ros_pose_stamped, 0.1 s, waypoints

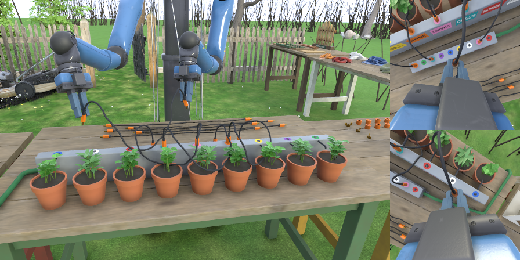R 665 -395 220, 43 19 -88, 62 -77 13, 14. L 532 -47 213, 45 -13 -88, -50 -86 -13, 14. Base. Camera 1506 -200 518, -90 18 -40, 18 98 2
right_pose: {position: {x: 0.6649, y: -0.3955, z: 0.2203}, orientation: {x: -0.911, y: -0.336, z: -0.240, w: 0.017}}
right_gripper: {position: 0.0141}
left_pose: {position: {x: 0.5325, y: -0.0466, z: 0.2133}, orientation: {x: -0.933, y: 0.266, z: -0.243, w: 0.000}}
left_gripper: {position: 0.0141}
base: {forward: 0.0000, left: 0.0000, turn_left: 0.000}

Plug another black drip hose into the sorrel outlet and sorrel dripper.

right_pose: {position: {x: 0.6665, y: -0.3391, z: 0.2128}, orientation: {x: -0.911, y: -0.323, z: -0.254, w: 0.031}}
right_gripper: {position: 0.0004}
left_pose: {position: {x: 0.5248, y: -0.1226, z: 0.1986}, orientation: {x: -0.929, y: 0.230, z: -0.288, w: -0.028}}
left_gripper: {position: 0.0003}
base: {forward: 0.0002, left: 0.0002, turn_left: 0.000}
